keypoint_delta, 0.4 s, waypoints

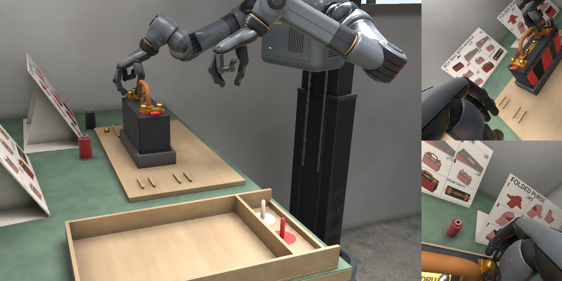R -253 325 1448, -1 100 -1, -100 -1 5, 25, tips 15 26 123, 25 67 124, 6 68 125, -13 41 61. L 50 231 1158, 1 100 0, 100 -1 3, 22, tips 17 -27 124, 25 -66 125, 6 -66 125, -13 -41 66. Base. Camera 519, 0 32 95, 100 -1 0

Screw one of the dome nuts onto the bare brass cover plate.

R498497502499499507508500497t502500500i500500501m500499500r500499505 L500500500505500499496500499t500500500i500500499m500500500r500500500 B500500500
